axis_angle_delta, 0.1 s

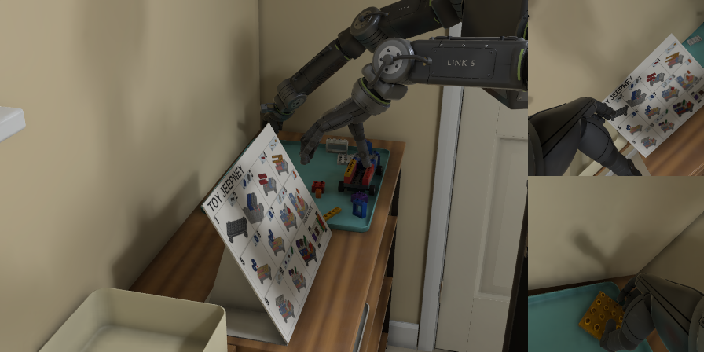R 493 -626 808, 12 3 -99, 23 -97 0, 19, tips 14 17 90, 14 62 92, 6 36 63, -8 34 55, -18 33 50. L 483 258 1119, 0 0 -100, -91 42 0, 81, tips 13 10 103, 18 -89 104, 3 -90 105, -11 -90 102, -24 -88 86. Base. Camera 722 1302 1570, -10 -91 -41, -99 12 -1

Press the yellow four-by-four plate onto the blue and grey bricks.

right position: 0.0 0.0 0.0; gripper: 3.8; thumb: -0.1 -1.3 0.6; index: -0.1 1.4 0.6; middle: 0.0 0.0 0.0; ring: 0.0 0.0 0.0; little: 0.0 0.0 0.0
base: 0.0 0.0 0.0
